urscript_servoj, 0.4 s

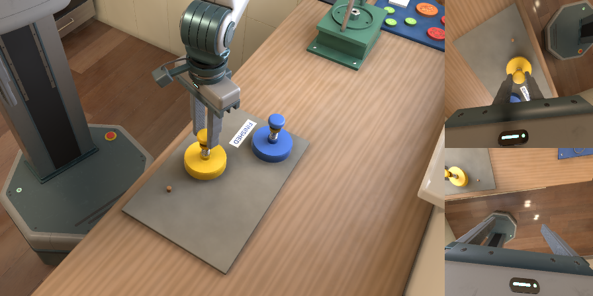R joints 114 49 -85 115 -66 103 -111, 496 -250 1172, 0 0 -100, 0 -100 0, 128. L joints 106 25 -112 97 -77 74 155, 617 105 970, 0 0 -100, -100 4 0, 34. Torso joints 702. Camera 1029 -265 1624, -44 44 -78, 68 73 4
servoj([1.9854, 0.8576, -1.4916, 2.0060, -1.1522, 1.8021, -1.9321]) # right
rq_move(0) # right
servoj([1.8529, 0.4401, -1.9520, 1.6980, -1.3429, 1.2859, 2.7038]) # left
rq_move(187) # left
set_torso([0.702])

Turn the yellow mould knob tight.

servoj([1.9849, 0.8572, -1.4919, 2.0050, -1.1525, 1.8021, -1.9327]) # right
servoj([1.8325, 0.4435, -1.9313, 1.6959, -1.3598, 1.3013, 2.4401]) # left
rq_move(204) # left
